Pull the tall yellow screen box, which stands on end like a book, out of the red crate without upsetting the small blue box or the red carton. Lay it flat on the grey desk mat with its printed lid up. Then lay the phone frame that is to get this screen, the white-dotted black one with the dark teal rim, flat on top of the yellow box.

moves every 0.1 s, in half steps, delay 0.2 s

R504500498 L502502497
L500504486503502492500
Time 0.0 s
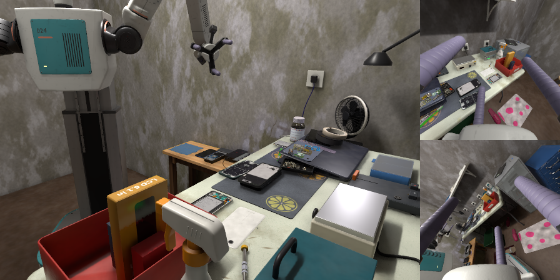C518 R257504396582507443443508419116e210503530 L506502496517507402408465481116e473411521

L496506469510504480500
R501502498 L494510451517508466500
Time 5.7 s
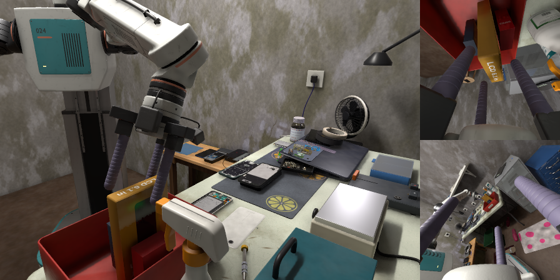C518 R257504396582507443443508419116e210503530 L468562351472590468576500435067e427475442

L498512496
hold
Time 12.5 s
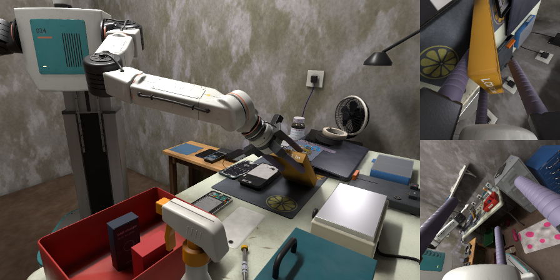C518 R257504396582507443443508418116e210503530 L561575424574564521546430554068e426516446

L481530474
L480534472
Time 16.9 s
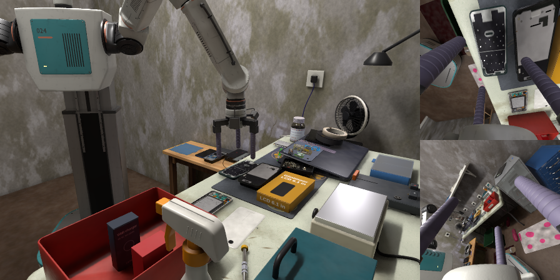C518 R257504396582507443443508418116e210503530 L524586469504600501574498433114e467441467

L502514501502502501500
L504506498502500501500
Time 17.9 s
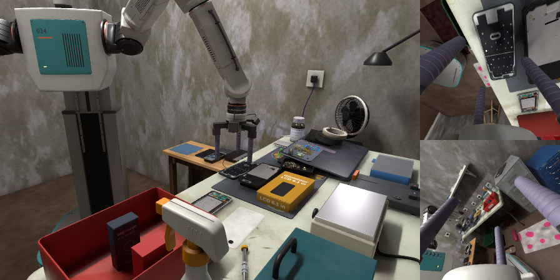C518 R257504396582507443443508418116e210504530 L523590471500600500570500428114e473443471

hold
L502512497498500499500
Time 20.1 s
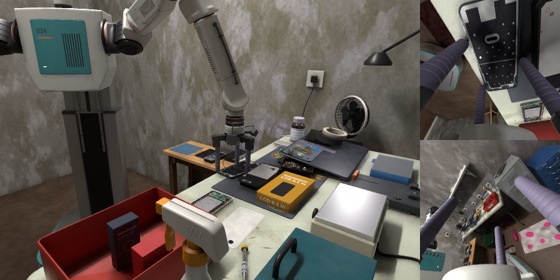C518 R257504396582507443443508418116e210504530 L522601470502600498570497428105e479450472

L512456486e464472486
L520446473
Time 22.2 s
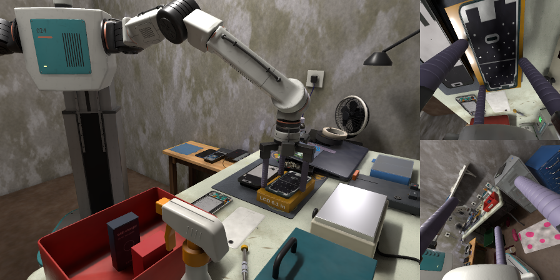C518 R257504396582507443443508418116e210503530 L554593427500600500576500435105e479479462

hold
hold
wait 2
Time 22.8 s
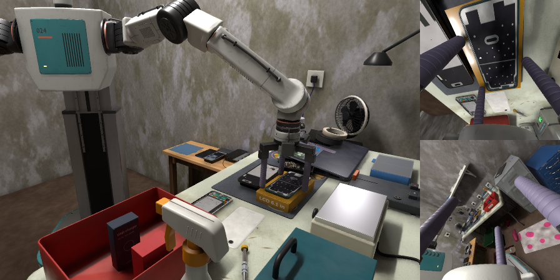C518 R257504396582507443443508418116e210503530 L554593427500600500576500435116e479479462

L503488499
L501472498497500498500
L498452499493500493500
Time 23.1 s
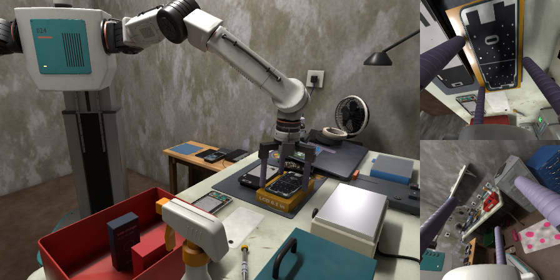C518 R257504396582507443443508418116e210503530 L554592427500600500576500435116e479478462

L494438501492500487500
L490432508487500484500e451402494
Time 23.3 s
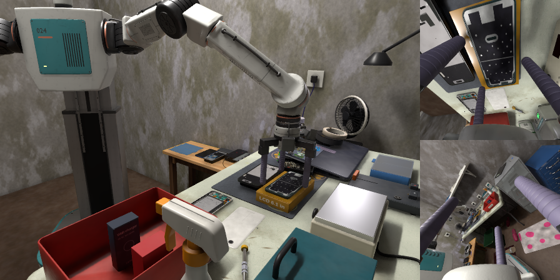C518 R258504396582507443443508418116e210503530 L554588427502600498576498435116e479475462

L484434513485500483500
L482444517488500482500
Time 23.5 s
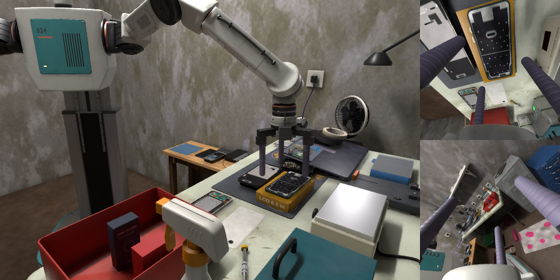C518 R257504396582507443443508419116e210503530 L552579428509599492575488435116e472460461

L483460515492500487500
L491480511494500494500
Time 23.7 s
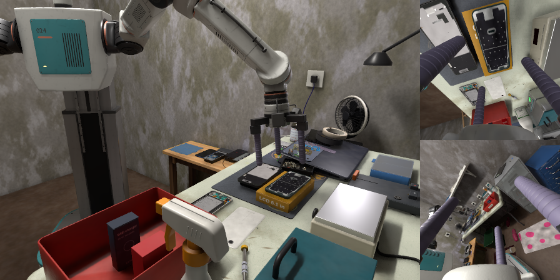C518 R257504396582507443443508418116e210503530 L551573429514598488574481436116e470455462

hold
hold
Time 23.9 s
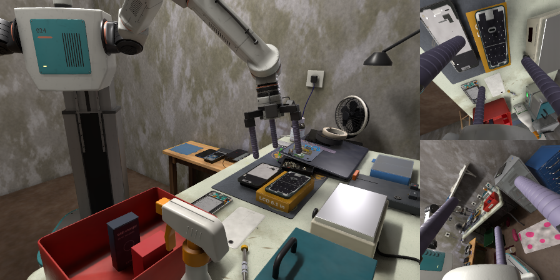C518 R257504396582507443443508418116e210503530 L549569431519597484573475437116e466445464

hold
hold
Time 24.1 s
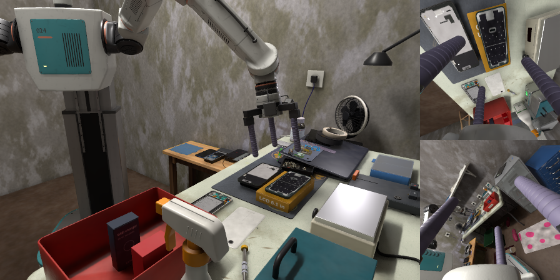C518 R258504396582507443443508418116e210503530 L549569431519597484573475437116e466445464

hold
hold
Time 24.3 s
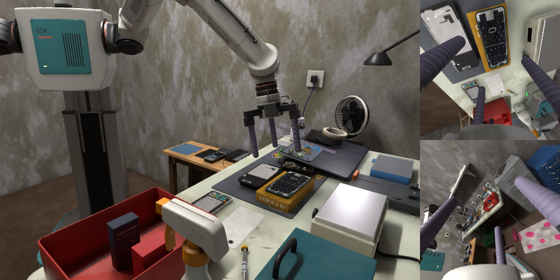C518 R258504396582507443443508418116e210503530 L549569431519597484573476437116e466445464

hold
hold
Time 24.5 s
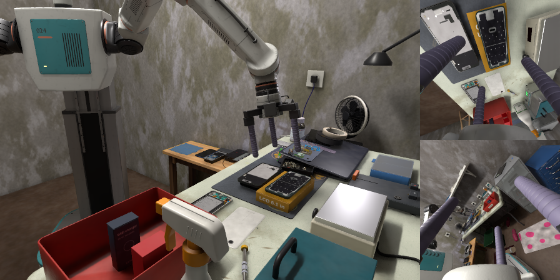C518 R257504396582507443443508418116e210503530 L549569431519597484573476437116e466445464

hold
hold
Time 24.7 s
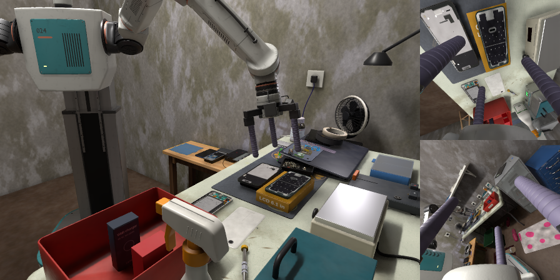C518 R257504396582507443443508418116e210503530 L549569431519597484573476437116e466445464

hold
hold
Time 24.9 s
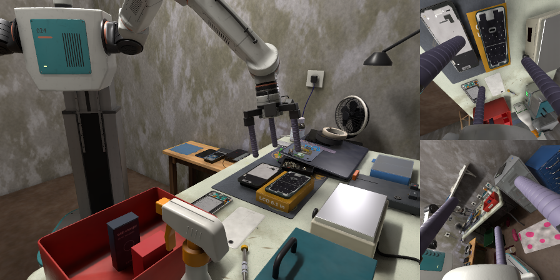C518 R257504396582507443443508418116e210503530 L549569431519597484573476437116e466445464

hold
hold
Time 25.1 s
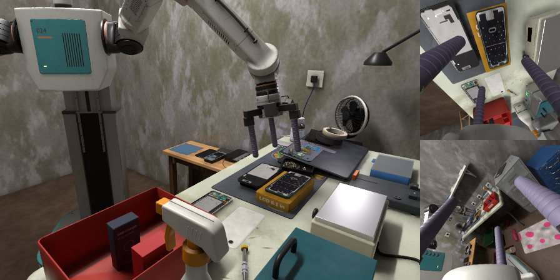C518 R257504396582507443443508418116e210503530 L549569431519597484573476437116e466445464

done
